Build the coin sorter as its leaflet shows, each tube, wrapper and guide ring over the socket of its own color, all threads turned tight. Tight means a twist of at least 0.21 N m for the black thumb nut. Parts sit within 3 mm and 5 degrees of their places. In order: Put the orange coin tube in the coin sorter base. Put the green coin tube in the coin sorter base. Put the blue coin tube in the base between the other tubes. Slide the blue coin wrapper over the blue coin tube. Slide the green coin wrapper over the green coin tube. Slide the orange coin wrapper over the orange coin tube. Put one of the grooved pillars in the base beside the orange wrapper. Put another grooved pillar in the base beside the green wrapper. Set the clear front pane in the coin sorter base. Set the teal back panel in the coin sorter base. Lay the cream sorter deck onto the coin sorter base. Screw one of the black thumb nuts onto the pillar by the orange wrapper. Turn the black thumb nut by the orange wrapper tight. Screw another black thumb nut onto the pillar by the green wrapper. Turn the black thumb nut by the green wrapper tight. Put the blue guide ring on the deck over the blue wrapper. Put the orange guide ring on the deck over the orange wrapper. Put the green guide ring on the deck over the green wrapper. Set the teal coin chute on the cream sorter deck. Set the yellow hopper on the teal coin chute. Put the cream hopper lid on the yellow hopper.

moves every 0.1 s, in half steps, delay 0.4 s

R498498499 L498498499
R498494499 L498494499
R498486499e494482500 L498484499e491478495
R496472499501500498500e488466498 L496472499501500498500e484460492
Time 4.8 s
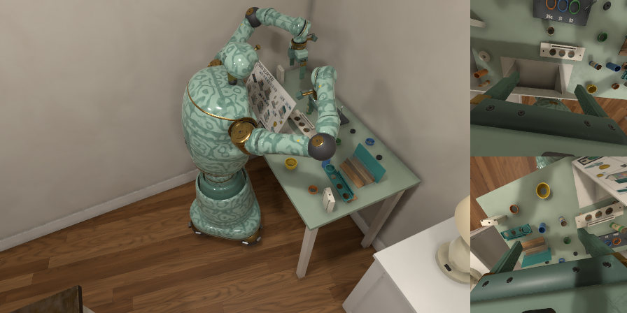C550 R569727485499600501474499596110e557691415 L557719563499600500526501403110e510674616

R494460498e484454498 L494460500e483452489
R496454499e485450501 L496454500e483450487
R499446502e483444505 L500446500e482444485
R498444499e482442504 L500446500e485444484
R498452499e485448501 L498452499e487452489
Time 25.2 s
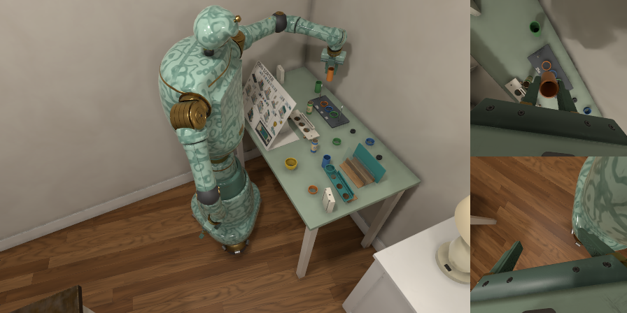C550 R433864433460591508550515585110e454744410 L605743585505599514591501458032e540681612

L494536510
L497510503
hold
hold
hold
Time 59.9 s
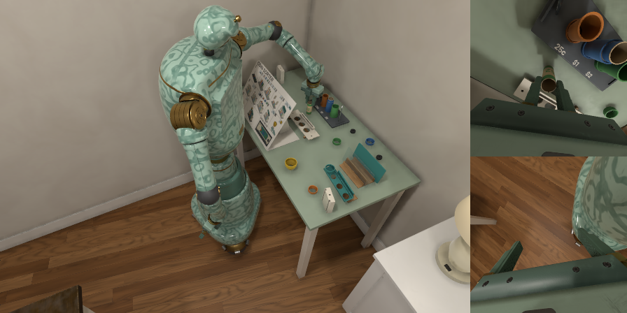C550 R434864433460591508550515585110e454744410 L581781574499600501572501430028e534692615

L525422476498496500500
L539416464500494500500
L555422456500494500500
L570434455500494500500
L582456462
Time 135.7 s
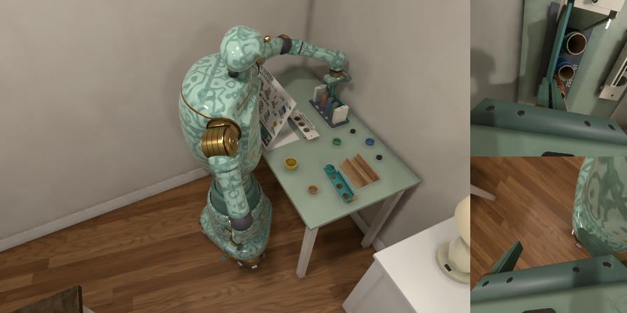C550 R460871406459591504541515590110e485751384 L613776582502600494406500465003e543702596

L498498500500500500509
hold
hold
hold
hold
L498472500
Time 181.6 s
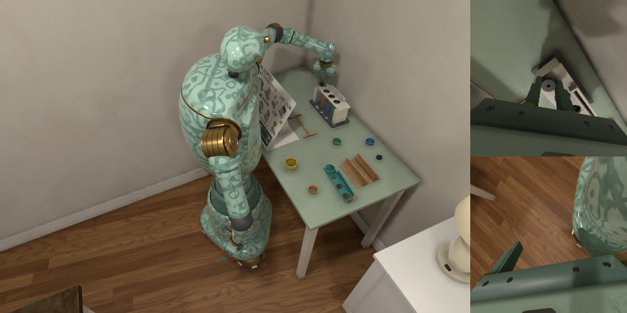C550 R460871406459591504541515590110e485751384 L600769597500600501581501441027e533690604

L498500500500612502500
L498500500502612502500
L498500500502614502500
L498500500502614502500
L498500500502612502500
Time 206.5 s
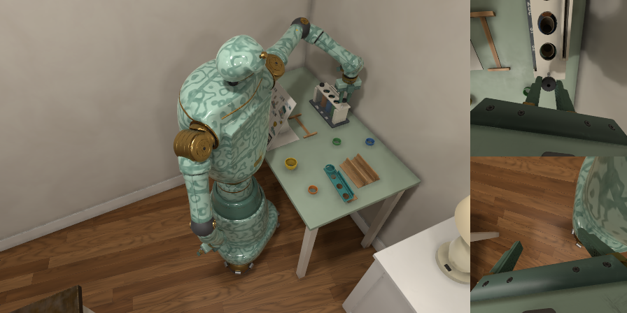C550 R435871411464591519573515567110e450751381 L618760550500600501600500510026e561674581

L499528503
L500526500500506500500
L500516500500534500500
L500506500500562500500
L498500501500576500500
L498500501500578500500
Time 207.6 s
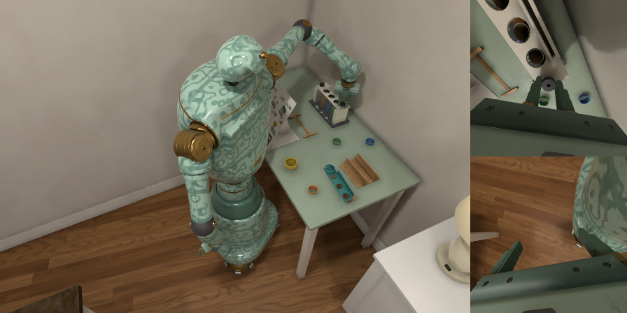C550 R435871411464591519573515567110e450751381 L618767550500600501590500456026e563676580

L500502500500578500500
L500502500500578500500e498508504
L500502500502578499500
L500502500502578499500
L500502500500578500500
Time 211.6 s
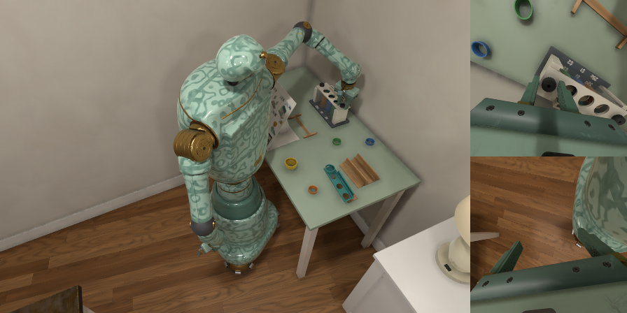C550 R435871411464591519573515567110e450751381 L618769550499600501430499571036e563679580

L498500501500388500500
L500500500500388500500e499506503
L500498500500388500500
L500498500497388499500
L498500501499388498500
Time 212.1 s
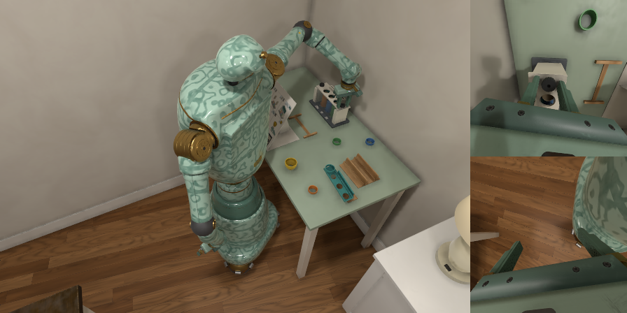C550 R435871411464591519573515567110e450751381 L618769550500600501404500472036e563678580

L500500500500386500500
L499498498498386501500
L500498500498388501500
L500498500499388498500
L499500498499388498500
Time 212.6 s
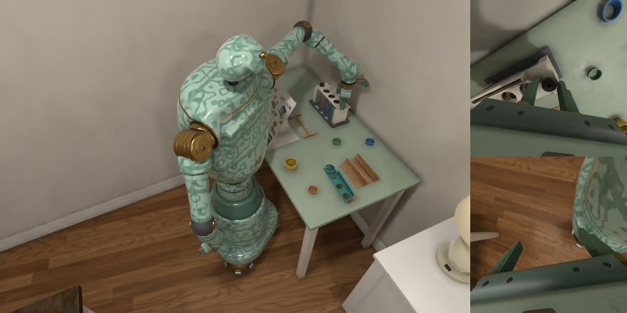C550 R435871411464591519573515567110e450751381 L618769551500600501478501402036e563678580

L498500501500388500500
L498498501500414500500
L500498500500458500500
hold
hold
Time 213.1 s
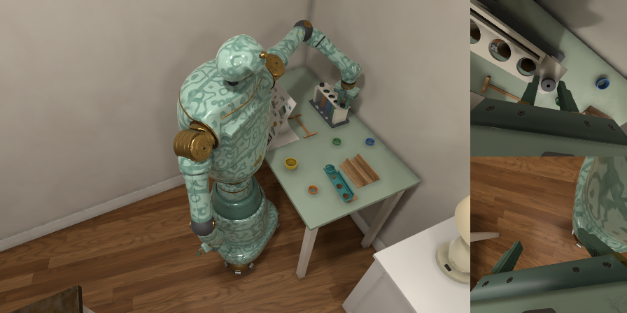C550 R435871411464591519573515567110e450751381 L618769550500600501575501434036e563677580

hold
L497500499500502500481
hold
L500498500500500500500
hold
L500498500500508500500
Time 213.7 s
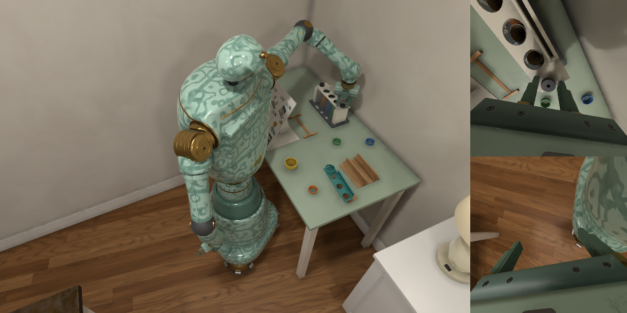C550 R435871411464591519573515567110e450751381 L618768550499600501591501459036e564677579

L500498500500548500500e496508505
L500498500500590500500
L500498500500608500500
L500498500500610500500
L500498500500612500500
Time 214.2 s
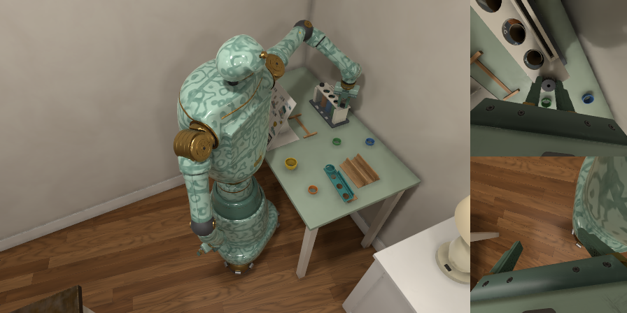C550 R435871411464591519573515567110e450751381 L618768550499600501590501456026e564677579

L500500500502612499500
L500500500502612499500
L500500500503614501500
L500500500503614501500
L500500500503612501500
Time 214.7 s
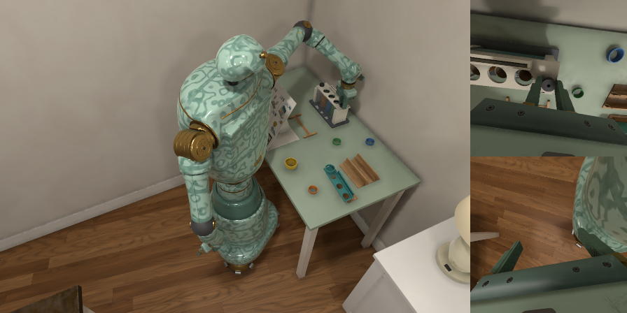C550 R435871411464591519573515567110e450751381 L618769550500600500515500401026e563678580

L500500500502612499500
L500500500502612499500e496506505
L500500500502612499500
L500500500502614499500
L500500500502612499500
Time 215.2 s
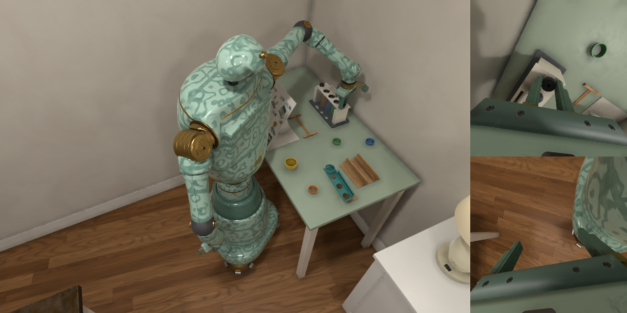C550 R435871411464591519573515567110e450751381 L618769550499600500420500440026e563678580

L500500500502612499500
L500500500502612499500
L500500500502614499500
L500500500500612500500
L500500500500612500500
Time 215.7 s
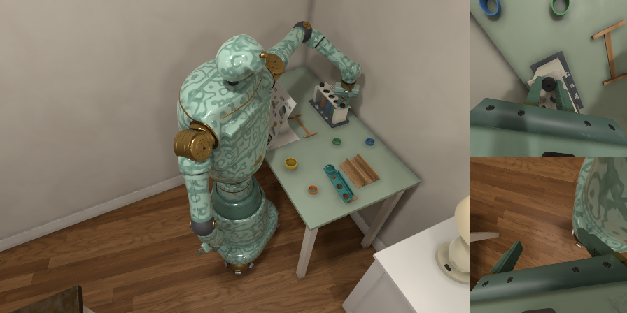C550 R435871411464591519573515567110e450751381 L618769550499600500409499541026e563679580

L500500500502612499500
L500500500503606501500e498506504
L500500500501566502500
L500500500500522500500
hold
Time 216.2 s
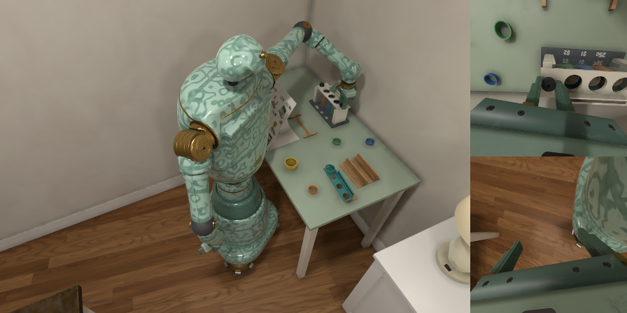C550 R435871411464591519573515567110e450751381 L618769550500600500492500600026e563678580

hold
L500500500500500500511
hold
hold
hold
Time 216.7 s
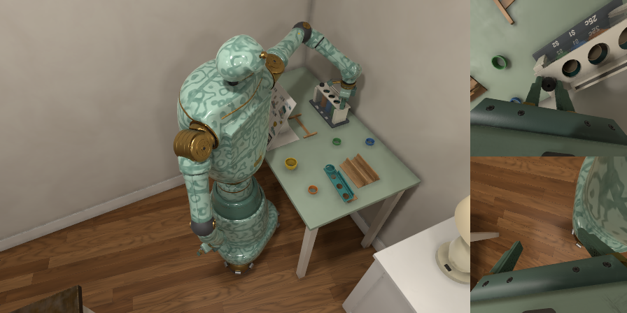C550 R435871411464591519573515567110e450751381 L618769550499600500541500591026e563679580

L498500501502492499500
L498500501500452500500
L500498500500410500500
L500498500500392500500
L500500500499390498500
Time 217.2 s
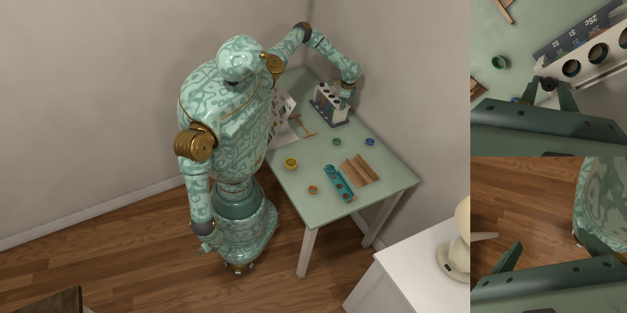C550 R435871411464591519573515567110e450751381 L618769550499600501541500591037e563679580

L500498500499388498500
L498498501500386500500
L500500500500386500500
L500500500500388500500
L500498500499388498500e498504504
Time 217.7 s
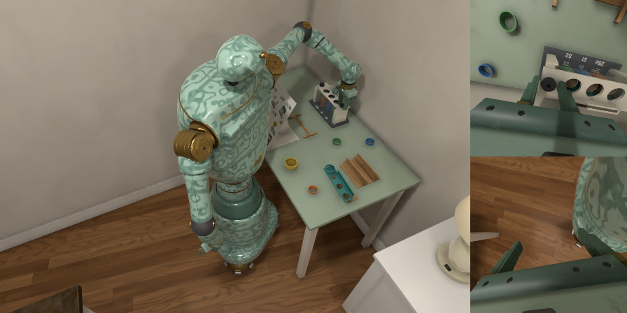C550 R435871411464591519573515567110e450751381 L618769550500600501456499590037e563679580

L498498501499388498500
L500498500500388500500
L499500498498388501500
L499500498497388499500
L498500501500388500500
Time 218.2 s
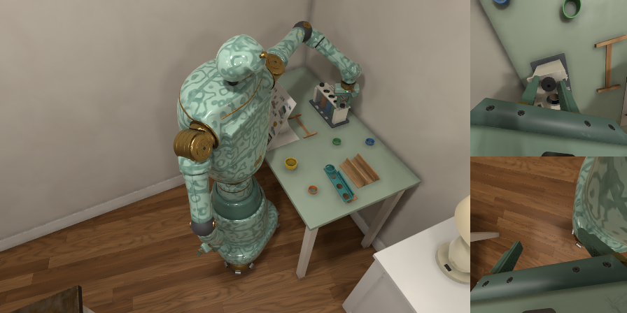C550 R435871411464591519573515567110e450751381 L618769550500600501400500504037e563678580

L500498500500388500500
L500498500500388500500
L500500500499388498500
L500500500499386498500
L500498500498388501500e499506503
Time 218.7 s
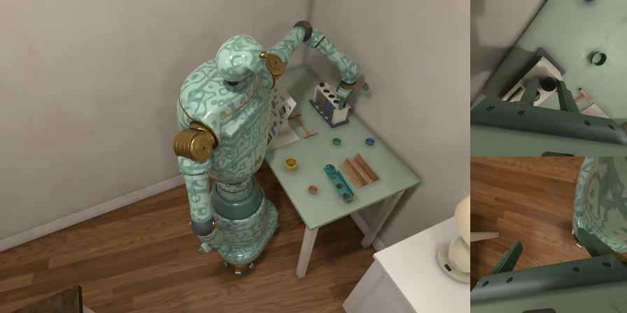C550 R434871411464591519573515567110e450751381 L618769550499600501448501414037e563678580

L500498500498388501500
L499500498499388498500
L497500499500396500500
L498498501500434500500
L500498500500478500481
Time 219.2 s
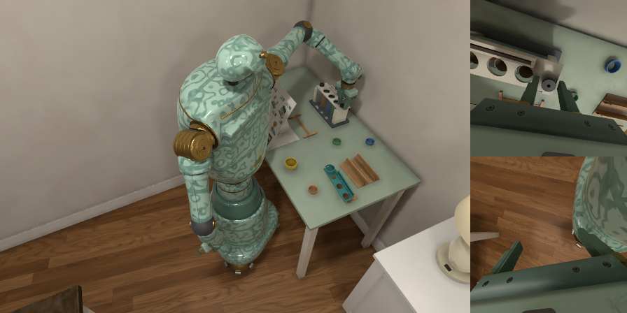C550 R435871411464591519573515567110e450751381 L618769550499600501551501414037e563678580

hold
L500500500
hold
L500500500500508500500
L500500500500546500500
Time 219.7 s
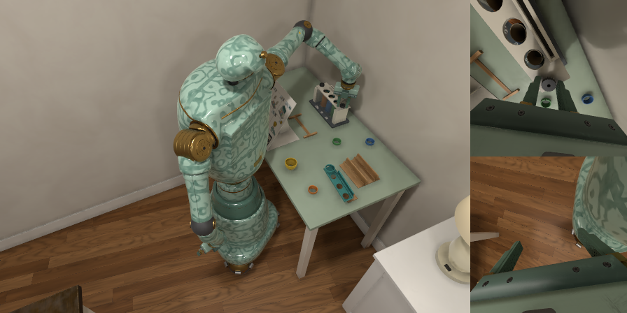C550 R435871411464591519573515567110e450751381 L618769550499600501591501459026e563677580

L500500500500590500500
L500500500500610500500
L500500500500612500500
L500500500500612500500
L500500500500612500500
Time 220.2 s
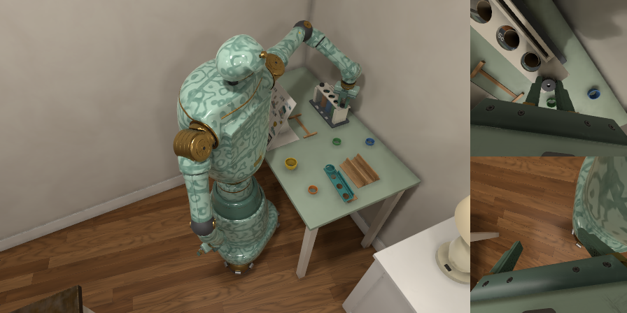C550 R434871411464591519573515567110e450751381 L618769550499600501578501437026e563677580

L500500500502612499500
L500500500502612499500e496508505
L500500500501612502500
L500500500503614501500
L500500500502614499500
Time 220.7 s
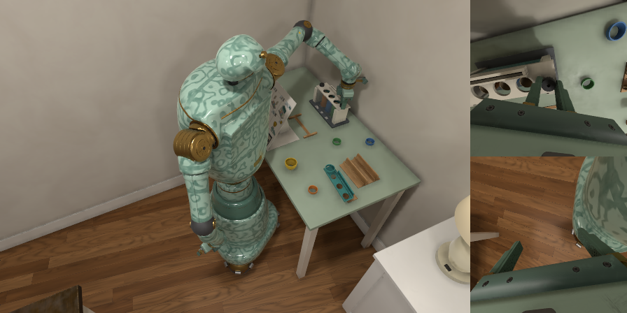C550 R434871411464591519573515567110e450751381 L618769550500600500483500401026e563677580

L500500500502612499500
L500500500502612499500
L500500500502612499500
L500502500502612499500
L500502500502614499500
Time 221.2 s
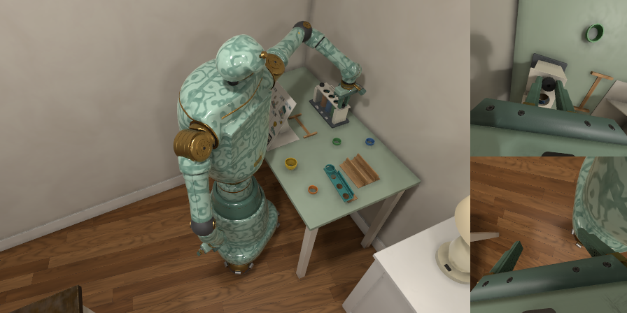C550 R435871411464591519573515567110e450751381 L618769550499600500405499468026e563678580

L500502500502614499500
L500502500502612499500
L500502500500612500500e498506504
L500502500500614500500
L500502500503612501500
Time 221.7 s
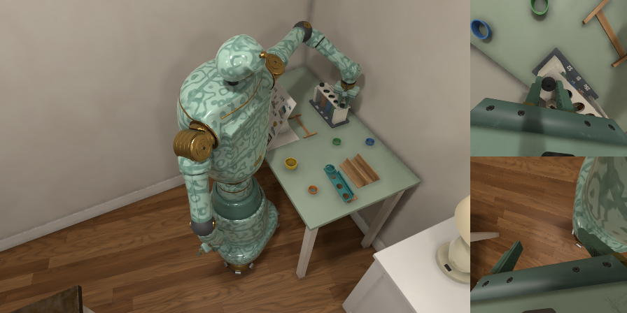C550 R434871411464591519573515567110e450751381 L618769550499600501427499568026e563678580

L500502500503604501500
L500502500500566500500
hold
hold
L500502500500500500500
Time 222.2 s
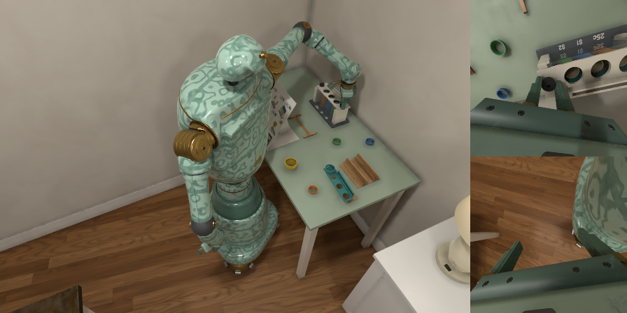C550 R434871411464591519573515567110e450751381 L618769550500600501523500597026e563679580

hold
L500502500500500500511
hold
hold
hold
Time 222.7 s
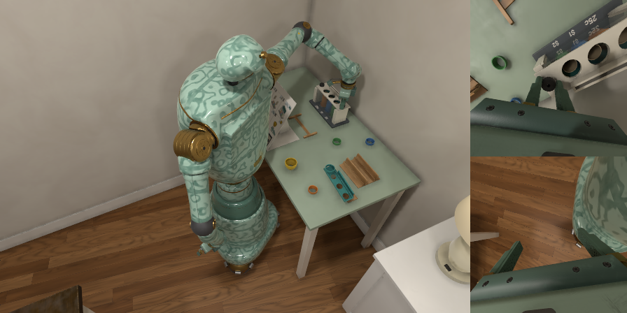C550 R434871411464591519573515567110e450751381 L618769550500600500542500591026e563679580

L498498501500490500500
L498498501500452500500
L500498500500410500500
L500500500500390500500
L500500500500388500500
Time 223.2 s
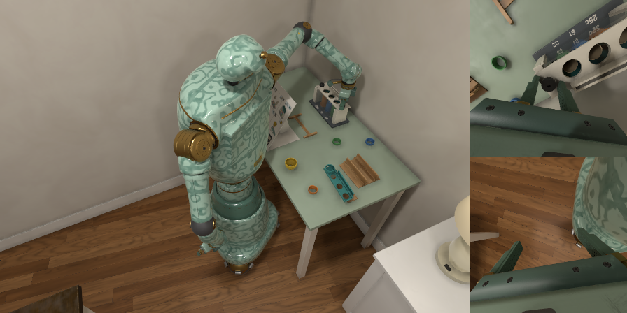C550 R435871411464591519573515567110e450751381 L618769550500600500541500591037e563679580

L500500500500388500500
L500498500499388498500e498504504
L500498500499388498500
L500498500500388500500
L498500501500388500500
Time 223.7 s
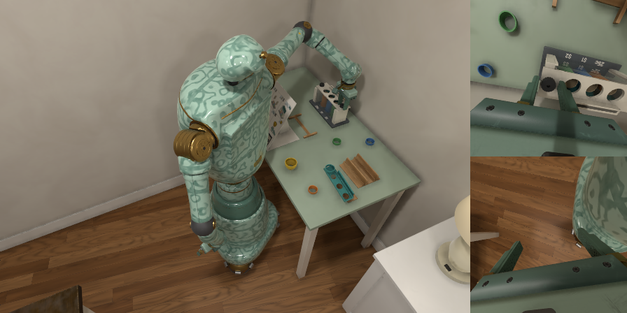C550 R435871411464591519573515567110e450751381 L618769550499600501456499590037e563678580

L500500500500388500500
L500500500500388500500
L499498498500386500500
L499498498499386498500
L498500501499388498500
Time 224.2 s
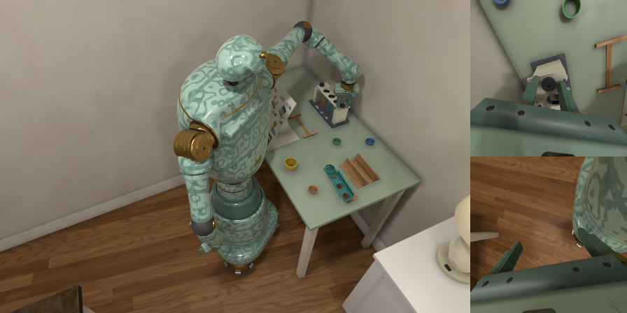C550 R435871411464591519573515567110e450751381 L618769550500600501400500504037e563678580

L500500500497388499500
L500498500498388501500e499506503
L498498501500388500500
L500498500499388498500
L498500501500388500500
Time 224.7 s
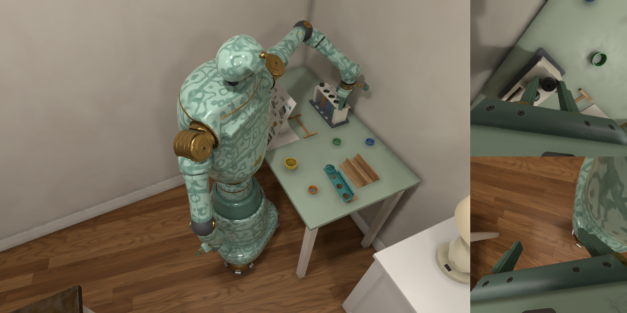C550 R435871411464591519573515567110e450751381 L618769550500600501449501414037e563678580

L500500500500388500500
L500500500499388498500
L500498500499396498500
L500498500498434501500
L500500500500478500481
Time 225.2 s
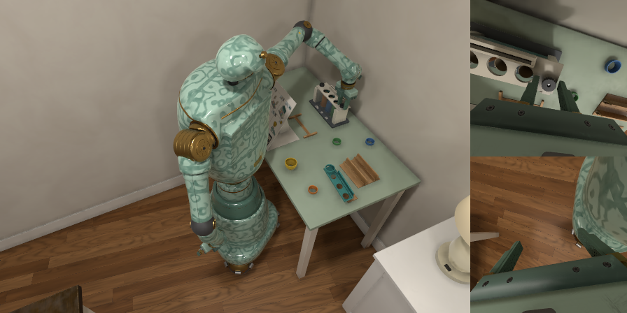C550 R434871411464591519573515567110e450751381 L618769550499600501551501414037e563678580

hold
hold
hold
L499498498500508500500
L499498498500548500500
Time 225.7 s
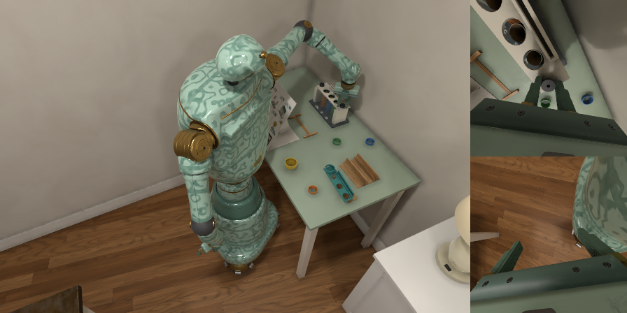C550 R435871411464591519573515567110e450751381 L618769550500600501591501459026e564677580

L499498498500590500500
L500498500500608500500
L500498500500612500500
L500500500500612500500e498508504
L498500501501612502500
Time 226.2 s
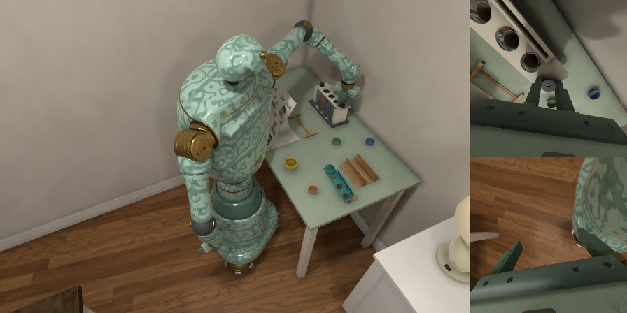C550 R435871411464591519573515567110e450751381 L618769550500600501578501437026e564677580

L498500501501612502500
L498500501503614501500
L498500501503614501500
L498500501503612501500
L500500500503612501500
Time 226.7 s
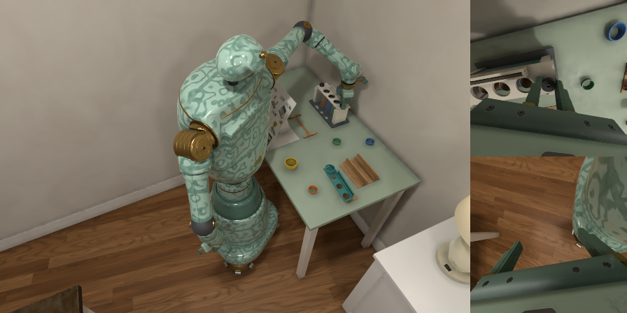C550 R434871411464591519573515567110e450751381 L618769550500600500483500401026e563678580

L500500500502612499500
L500500500502612499500
L500500500502614499500
L500500500502612499500e498506504
L500500500502612499500
